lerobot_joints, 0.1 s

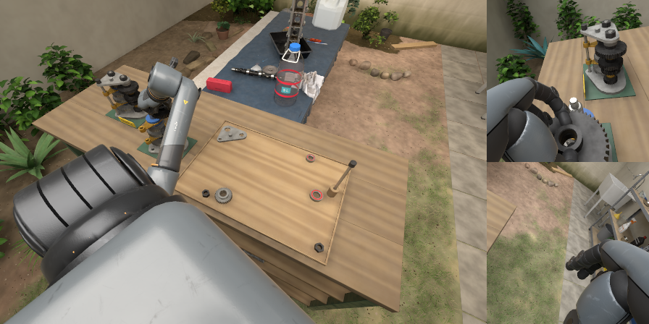R joints 5 135 -29 134 70 -17 63, 487 -379 331, 0 0 -100, 100 0 0, 96, tips 17 -13 122, 29 106 123, 6 107 125, -18 107 121. L joints 0 20 37 102 -19 -95 95, 344 680 219, 34 19 -92, 60 -80 5, 14, tips 17 -25 108, 26 -66 110, 6 -45 64, -14 -43 57. Torso joints 815. Base. Head 43 54. Camera 104 51 720, 43 40 -81, 68 -73 0
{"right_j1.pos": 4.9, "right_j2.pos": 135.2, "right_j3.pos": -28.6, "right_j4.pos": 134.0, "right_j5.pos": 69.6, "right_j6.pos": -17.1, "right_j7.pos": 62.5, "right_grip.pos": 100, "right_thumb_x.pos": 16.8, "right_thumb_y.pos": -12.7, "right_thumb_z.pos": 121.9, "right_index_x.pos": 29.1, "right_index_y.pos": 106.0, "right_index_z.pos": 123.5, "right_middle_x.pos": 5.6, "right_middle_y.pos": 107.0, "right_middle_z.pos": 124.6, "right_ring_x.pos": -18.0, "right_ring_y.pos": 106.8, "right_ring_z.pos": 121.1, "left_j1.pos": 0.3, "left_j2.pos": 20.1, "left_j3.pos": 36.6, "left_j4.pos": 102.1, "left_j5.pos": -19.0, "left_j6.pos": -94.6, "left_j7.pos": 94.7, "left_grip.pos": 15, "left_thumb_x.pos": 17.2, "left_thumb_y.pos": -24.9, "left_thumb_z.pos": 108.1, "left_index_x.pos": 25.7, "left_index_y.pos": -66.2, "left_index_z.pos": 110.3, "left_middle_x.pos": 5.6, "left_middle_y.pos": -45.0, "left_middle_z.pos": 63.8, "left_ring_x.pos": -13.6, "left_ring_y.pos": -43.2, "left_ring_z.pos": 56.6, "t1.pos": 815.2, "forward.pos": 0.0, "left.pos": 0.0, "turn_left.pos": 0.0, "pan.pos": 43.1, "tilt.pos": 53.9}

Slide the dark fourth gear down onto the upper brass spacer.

{"right_j1.pos": 5.1, "right_j2.pos": 135.3, "right_j3.pos": -28.9, "right_j4.pos": 134.0, "right_j5.pos": 69.6, "right_j6.pos": -16.8, "right_j7.pos": 62.5, "right_grip.pos": 100, "right_thumb_x.pos": 16.8, "right_thumb_y.pos": -12.7, "right_thumb_z.pos": 121.9, "right_index_x.pos": 29.1, "right_index_y.pos": 105.9, "right_index_z.pos": 123.5, "right_middle_x.pos": 5.6, "right_middle_y.pos": 107.0, "right_middle_z.pos": 124.6, "right_ring_x.pos": -18.0, "right_ring_y.pos": 106.8, "right_ring_z.pos": 121.1, "left_j1.pos": -1.0, "left_j2.pos": 19.5, "left_j3.pos": 35.9, "left_j4.pos": 101.6, "left_j5.pos": -18.8, "left_j6.pos": -93.1, "left_j7.pos": 96.2, "left_grip.pos": 0, "left_thumb_x.pos": 23.2, "left_thumb_y.pos": -50.1, "left_thumb_z.pos": 96.0, "left_index_x.pos": 23.7, "left_index_y.pos": -40.6, "left_index_z.pos": 92.1, "left_middle_x.pos": 5.6, "left_middle_y.pos": -45.1, "left_middle_z.pos": 63.8, "left_ring_x.pos": -13.5, "left_ring_y.pos": -42.8, "left_ring_z.pos": 56.6, "t1.pos": 815.3, "forward.pos": 0.0, "left.pos": 0.0, "turn_left.pos": 0.0, "pan.pos": 43.0, "tilt.pos": 53.9}
